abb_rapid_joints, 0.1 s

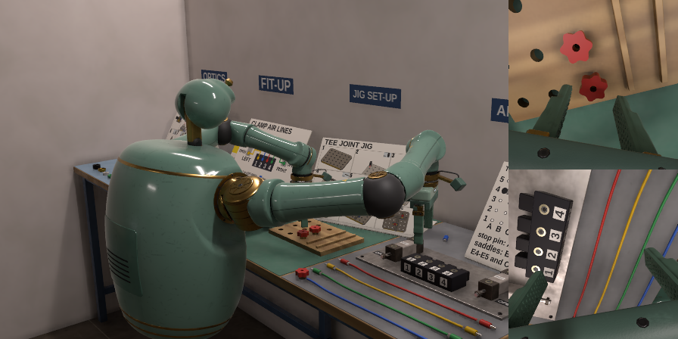R joints 127 69 -108 96 -121 119 -131, 480 -425 172, 0 -1 -100, -89 -45 1, 110. L joints 113 18 -108 92 128 -91 67, 502 53 73, 0 0 -100, -52 -86 0, 48. Torso joints 271. Base. Camera -697 -1320 707, 58 78 -25, 80 -60 -4
T_ROB_R: MoveAbsJ [127.2,69.2,-107.8,96.3,-120.6,119.1,-131.0], vmax, fine, tool0;
T_ROB_R: g_MoveTo 110.0;
T_ROB_L: MoveAbsJ [112.6,17.7,-107.6,92.4,128.2,-90.7,67.1], vmax, fine, tool0;
T_ROB_L: g_MoveTo 47.7;
Set_torso [271.1];
Set_base [0.0,0.0,0.0];

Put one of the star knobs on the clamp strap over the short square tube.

T_ROB_R: MoveAbsJ [127.2,69.1,-107.8,96.2,-120.6,119.1,-131.0], vmax, fine, tool0;
T_ROB_L: MoveAbsJ [111.6,17.7,-107.8,92.4,126.9,-89.9,66.8], vmax, fine, tool0;
